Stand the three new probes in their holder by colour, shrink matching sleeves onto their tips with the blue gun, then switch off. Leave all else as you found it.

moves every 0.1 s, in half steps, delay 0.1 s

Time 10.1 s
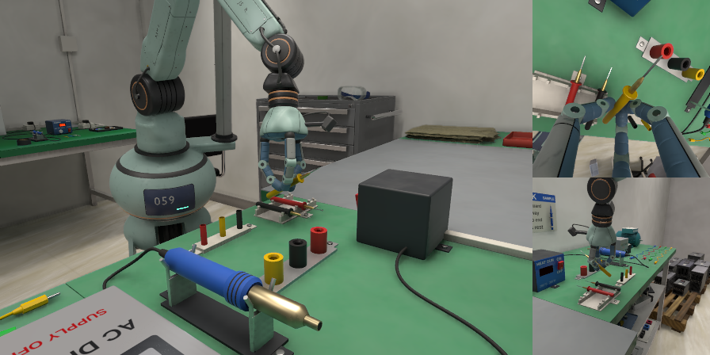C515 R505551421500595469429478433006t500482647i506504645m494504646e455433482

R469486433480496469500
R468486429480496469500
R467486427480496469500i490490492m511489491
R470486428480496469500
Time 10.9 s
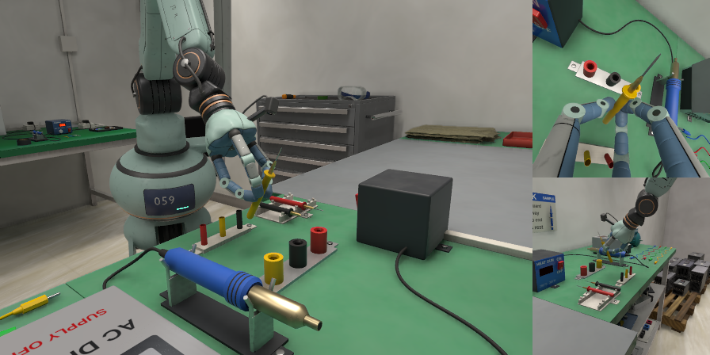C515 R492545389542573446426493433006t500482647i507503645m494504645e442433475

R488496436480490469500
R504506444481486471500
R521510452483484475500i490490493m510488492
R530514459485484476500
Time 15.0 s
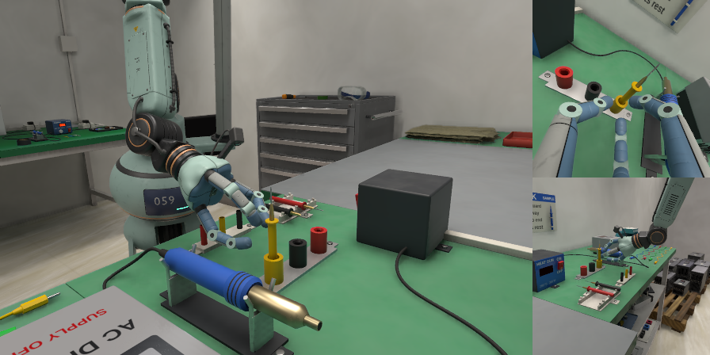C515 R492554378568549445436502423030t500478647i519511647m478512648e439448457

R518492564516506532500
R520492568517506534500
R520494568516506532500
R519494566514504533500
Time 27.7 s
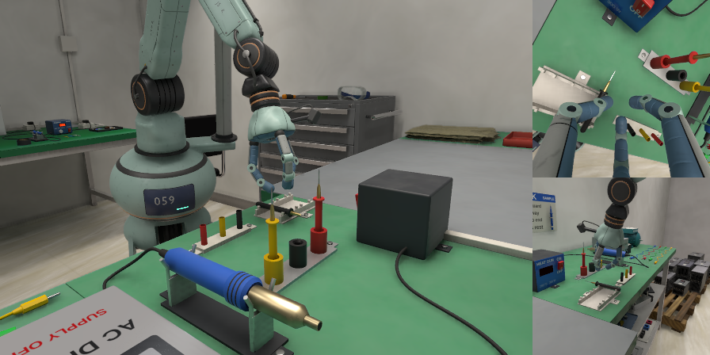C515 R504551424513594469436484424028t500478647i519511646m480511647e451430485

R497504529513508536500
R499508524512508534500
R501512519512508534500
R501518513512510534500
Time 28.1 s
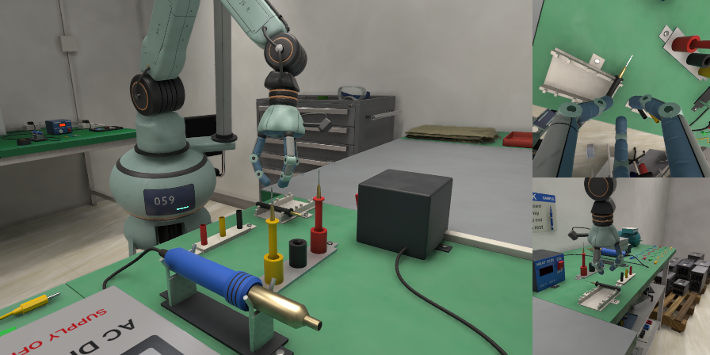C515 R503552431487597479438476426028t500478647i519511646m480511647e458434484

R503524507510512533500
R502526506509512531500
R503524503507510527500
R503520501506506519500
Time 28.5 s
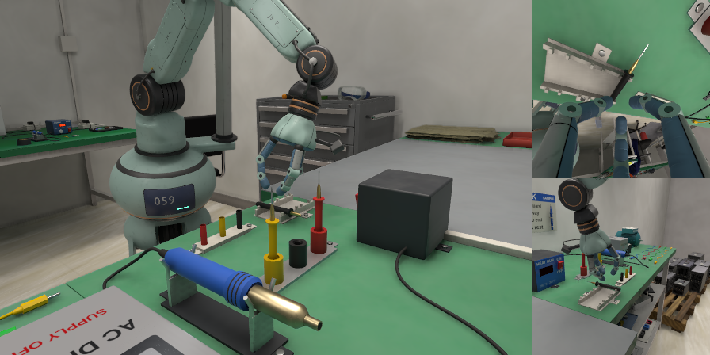C515 R503556434463592489439467428028t500478647i519511646m480511647e469444479

R502514499503504512500
R500506500500502506500
hold
hold
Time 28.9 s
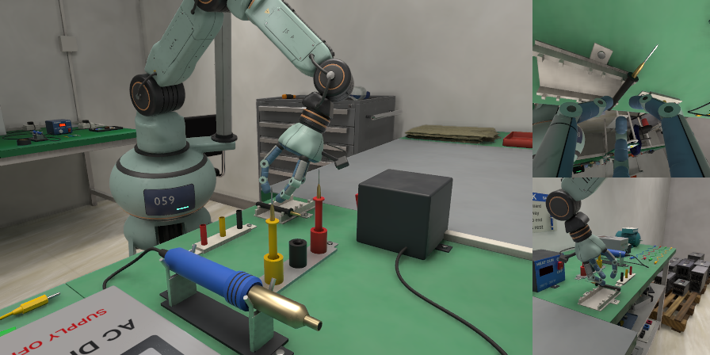C515 R503559434453588493440462429028t500478647i519511646m480511647e475451476

R498506496
R495516493
R494524492
R494526492
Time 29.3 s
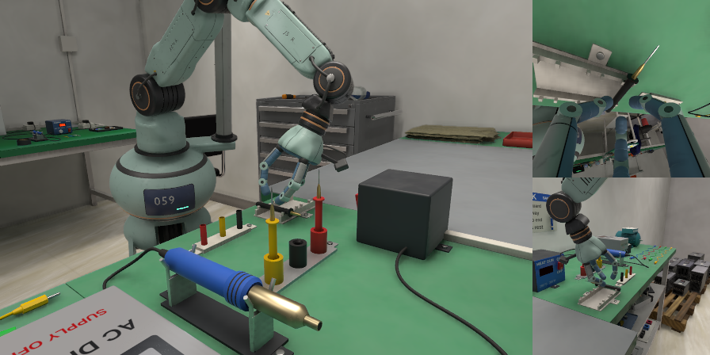C515 R502561433453588493440462429028t500478647i519511646m480511647e475452476

R495524493
R496518495
R498508496
R499502498
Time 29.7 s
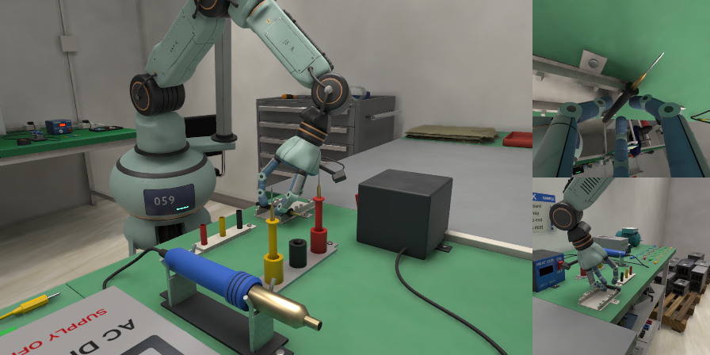C515 R501566432453588493440462429028t500478647i519511646m480511647e476454474

hold
hold
Rt500505500i496498500m504498500
hold
Rt500505500m505497500
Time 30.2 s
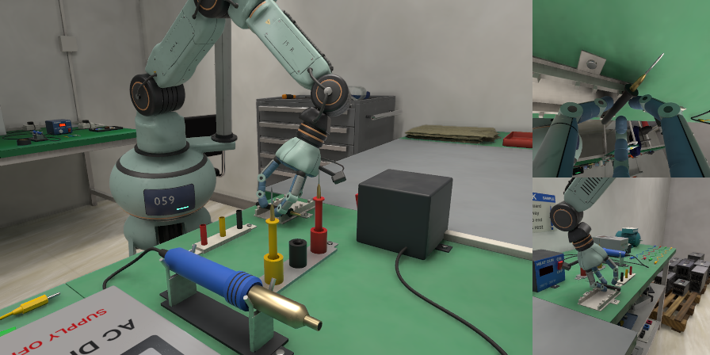C515 R501566432453588493440462429025t500480647i518510646m482511647e476454474

Rt500500499i496498500m505497500
Rt500500499i496498500m505497500
Ri496498500m505497500
Ri496498500m505497500
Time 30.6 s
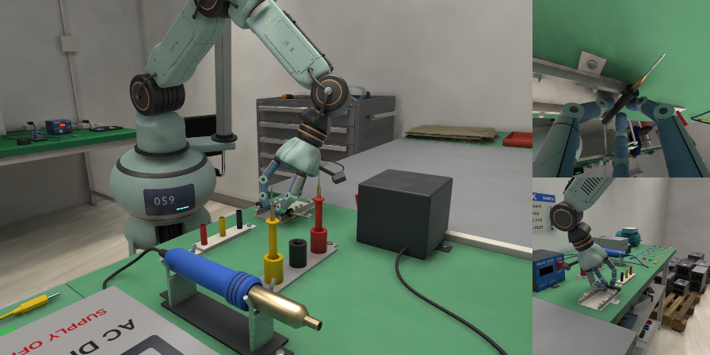C515 R501566432453588493440462429017t500480647i513508647m487507647e476454474

Ri496498500m505497500
Ri496498500m505497499
Ri496497500m501500499
Ri495497500m500500499
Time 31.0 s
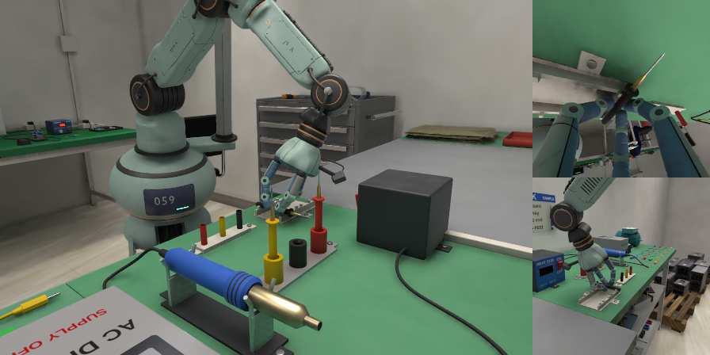C515 R501566432453588493440462429012t500480647i510506647m491506648e476454474

Rt500503499i496498498m506496497
Rt500508497i491495494m512492494
Rt500513494i486491489m517490490
Rt500514493
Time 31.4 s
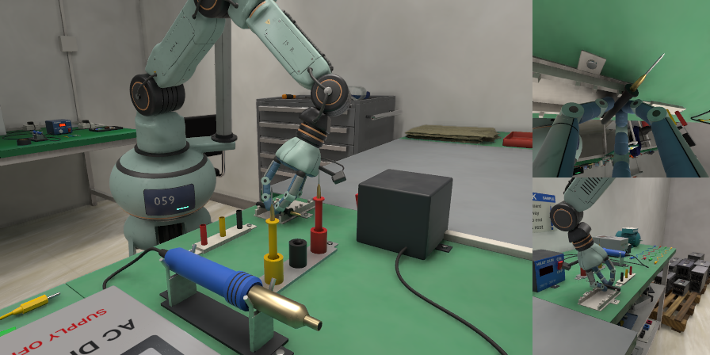C515 R501566432453588493440462429008t500481646i507504646m494504646e476454474

Rt500514494m514491491
Ri487491491
hold
Rm513490491
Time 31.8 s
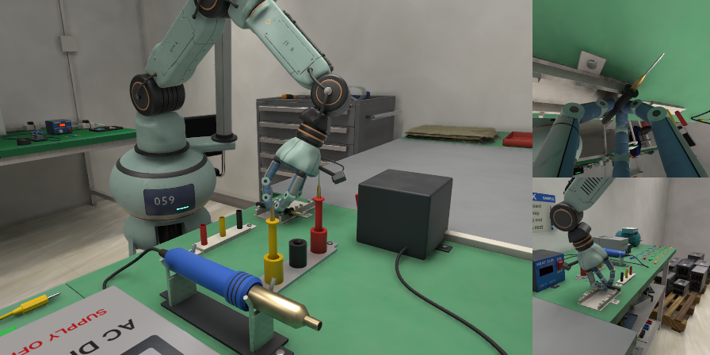C515 R501566432453588493440462429006t500481646i506504646m494504646e476454474

R500494500
R500482500
R498468496498500496500
R497454488495498489500
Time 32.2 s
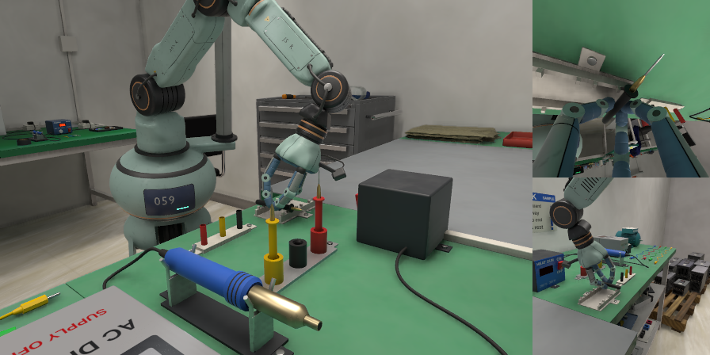C515 R501563431453588493440462429006t500481646i506504646m494504646e475453474

R495454478492496482500i488490491m513490491
R493468468489494474500
R494478461485494469500
R494482461485494469500
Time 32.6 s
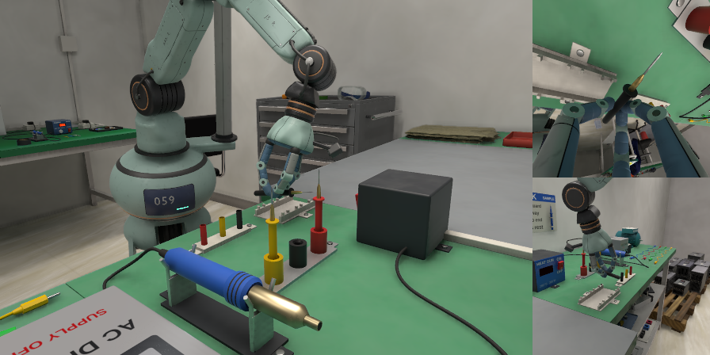C515 R501555426468594485437467430006t500481646i507503646m495504646e468444477

R494484461485494469500
R494486459484494468500m512489491
R494486459482494468500
R491484458482494468500
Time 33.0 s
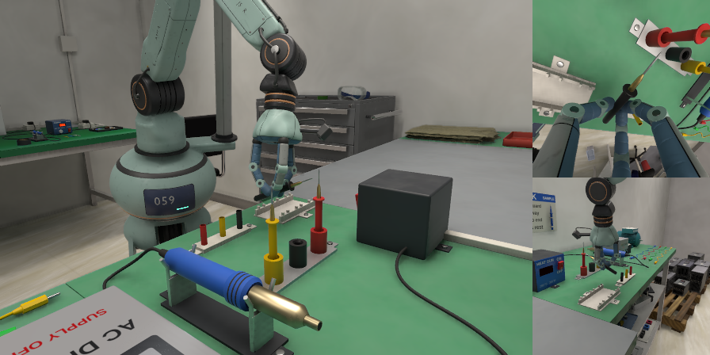C515 R500552416491596473433474431006t500481647i507503646m495504646e458437479

R493484457482494468500
R493486457483494470500t500514493i489490491m511489491
R494486455482494468500
R494484455482494468500
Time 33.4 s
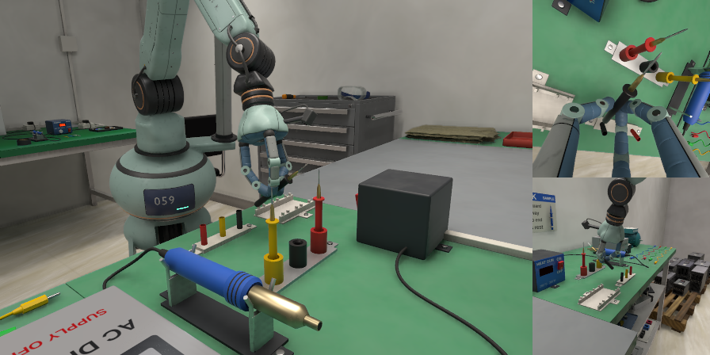C515 R499549407514591460430481431006t500481647i507503645m494503646e450432480

R495486457483494470500
R494486455480494469500i490491493m511490492
R495486452480494469500
R495488452482494468500
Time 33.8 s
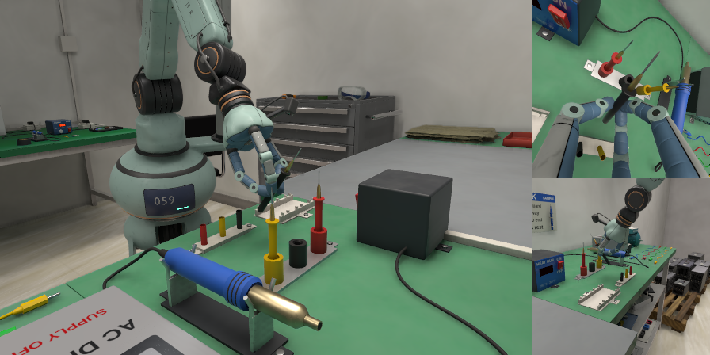C515 R498545396536578449429487430006t500480647i507502645m494503645e445431479

R500492454483492470500
R507496456483492470500
R514504461483490470500t500515493m510489493
R522510465482488468500
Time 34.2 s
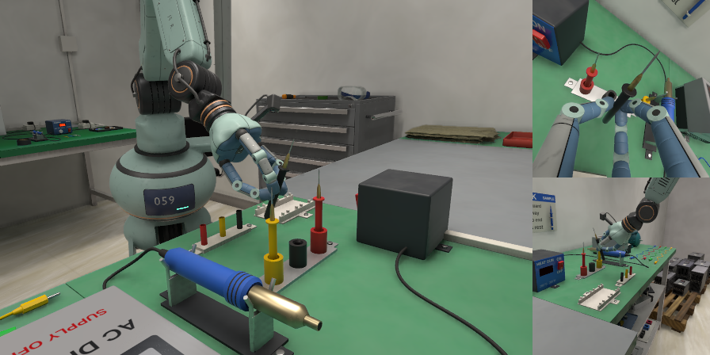C515 R499543386555561443431494428006t500480647i507503645m494503645e443435472

R525512468485488469500
R525514472486488473500
R522512480489490479500
R514508487492494486500
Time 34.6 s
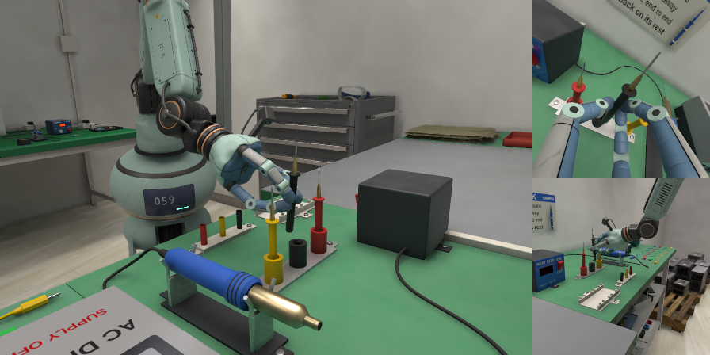C515 R505546380570542442437499422006t500480647i507503645m494503646e444445461

R508504492496496491500
hold
hold
Rt501516492i491491493m509489492
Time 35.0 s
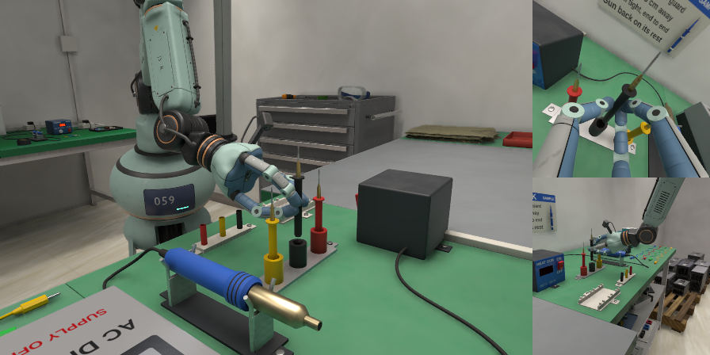C515 R506546378574536443439501421006t500480647i507503645m494503646e445449457

hold
R500502500
R500508500504500498500
R498514501506500498500
R498522501506500498500
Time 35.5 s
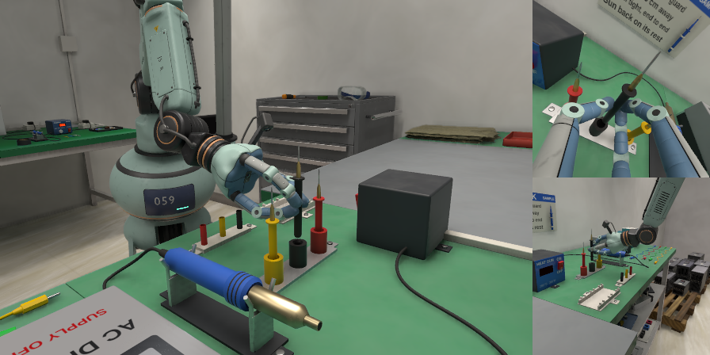C515 R507547378574536444439501421006t500480647i507502645m494503646e445450457

R498526501506500498500t501516492m508489493
R500528500
R500528500
R500526500
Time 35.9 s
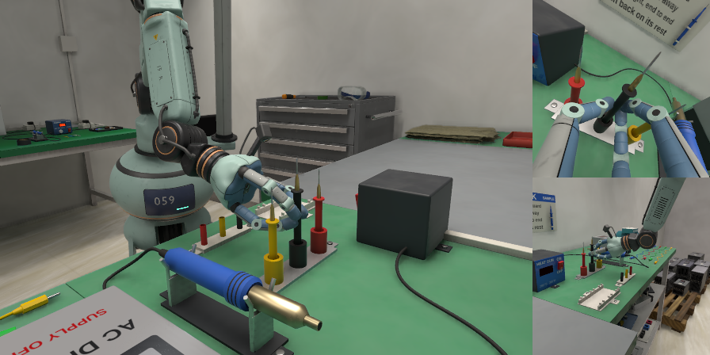C515 R506552378575537445439505421006t500480647i507502645m494503646e445453454

R500524500t501516492i492491494m507488493
R500522500
R500516500
hold
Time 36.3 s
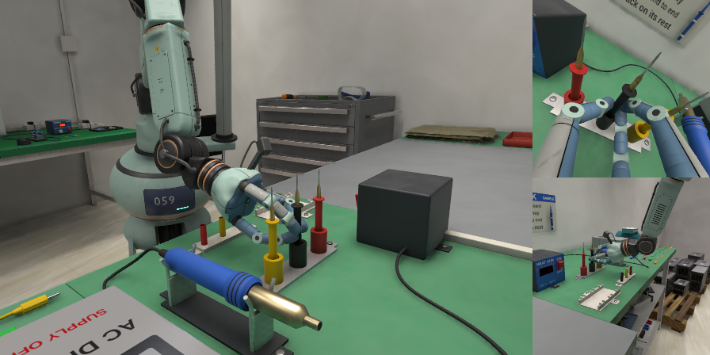C515 R506558378575537445439505421006t500480647i507502645m494503646e446457452

hold
Rt501513494i494493496m506493496
Rt500504499i498498499m502497499
Rt500499500i501500500m499500500
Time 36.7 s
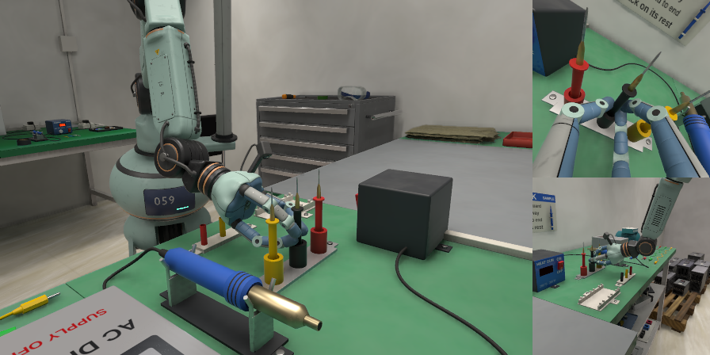C515 R506559379575537445439505421006t500480647i507502646m494503646e446458451

Rt500497500i503501500m497501500
Rt500495499i504502499m495502499
Rt500492499i511507500m484509500
Ri511507500m482510500
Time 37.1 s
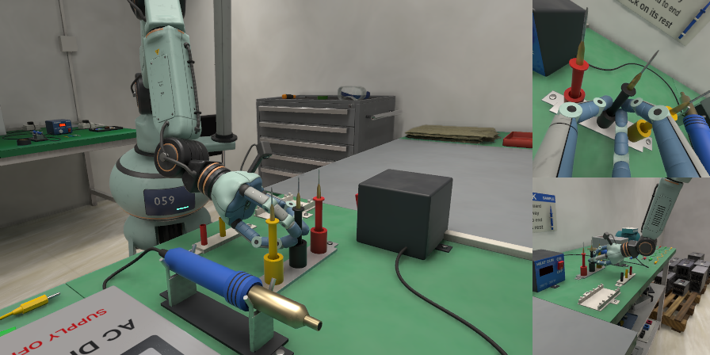C515 R506559378575537445439505421012t500477647i510504646m493504645e446458451

Rt500499500i509506501m480510501
Rt500505500i504504501m483508502
R493494505m496502502
R484488513m504498501
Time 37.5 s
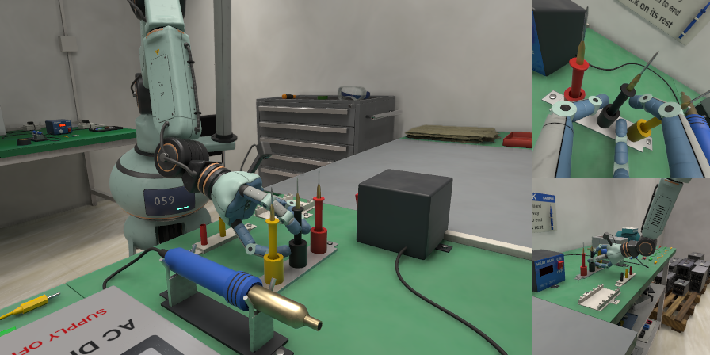C515 R506559379575537445439505421036t500473646i520510646m475514645e446458451

R472478525500502500500
R463472535501506502500i501500500m505497500
R462470544504514505500
R465470552506522508500
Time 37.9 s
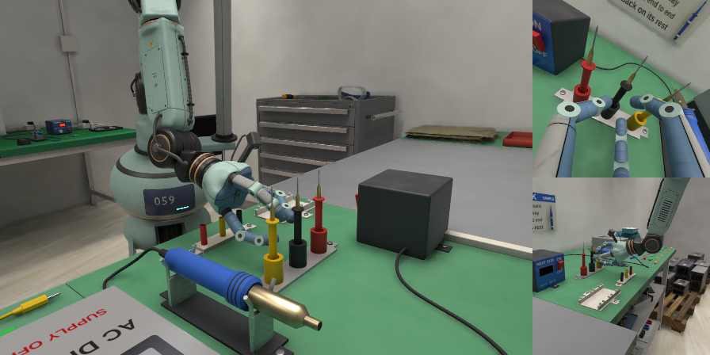C515 R501554384573538443437505422032t500476646i520512647m478513646e443452455

R468476557507526512500
R468484559509526511500
R467496562512524512500
R467508562513524514500
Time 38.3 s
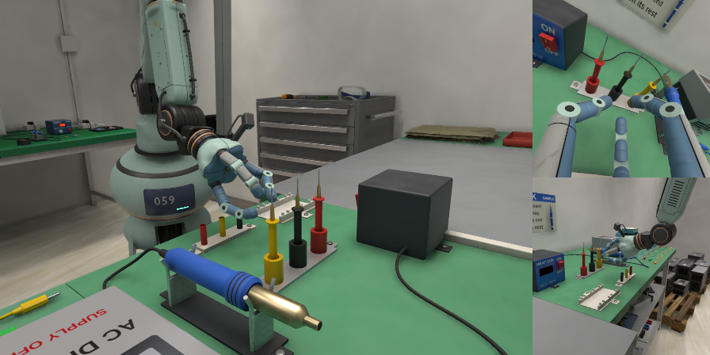C515 R493549396559546434424504435032t500476646i521511647m479512647e443439467

R470518556513522514500
R474520546512518512500
R481516532510512509500
R491510519507508506500
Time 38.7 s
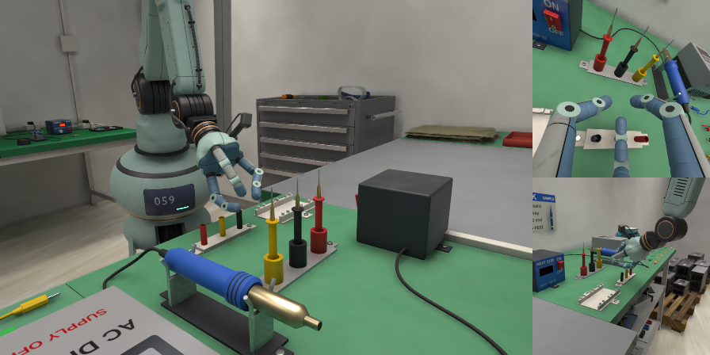C515 R486553408543557430414501448032t500476646i521511647m479512647e444434475

R495504509
hold
hold
hold
